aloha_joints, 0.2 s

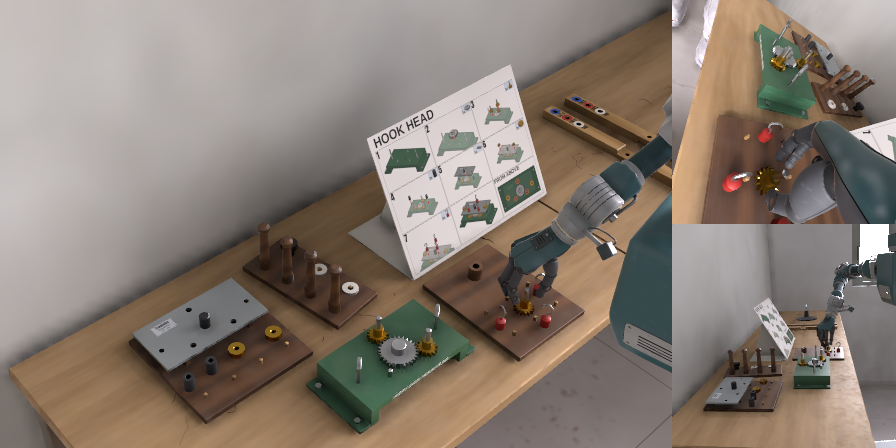R joints 81 75 -121 137 -145 33 -145, 333 -136 56, 0 0 -100, 64 77 0, 35, tips 15 22 125, 24 72 125, 6 72 125, -10 40 66, -22 39 60. Torso joints 716. Base. Camera -158 1095 1300, 47 -60 -65, -78 -62 2
[1.414, 1.308, -2.110, 2.396, -2.534, 0.575, -2.523, 0.36, 0.015, 0.022, 0.125, 0.024, 0.072, 0.125, 0.006, 0.072, 0.125, -0.010, 0.040, 0.066, -0.022, 0.039, 0.060, 0.716, 0.000, 0.000, 0.000]

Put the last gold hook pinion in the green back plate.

[1.364, 1.288, -2.102, 2.370, -2.597, 0.558, -2.484, 0.27, 0.015, 0.027, 0.125, 0.024, 0.067, 0.125, 0.006, 0.067, 0.125, -0.010, 0.041, 0.066, -0.021, 0.039, 0.060, 0.716, 0.000, 0.000, 0.000]
